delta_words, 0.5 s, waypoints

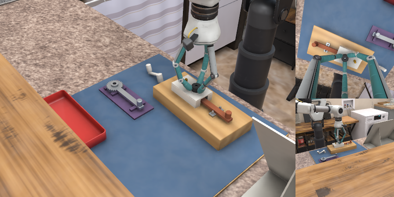R 121 547 696, 0 100 0, -50 0 86, 18, tips 0 -15 199, 14 8 199, -14 8 199. Camera 636, -1 64 76, 100 1 0

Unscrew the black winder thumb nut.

R right 1 ccw 6 close 15t500513495i483493494m517490493
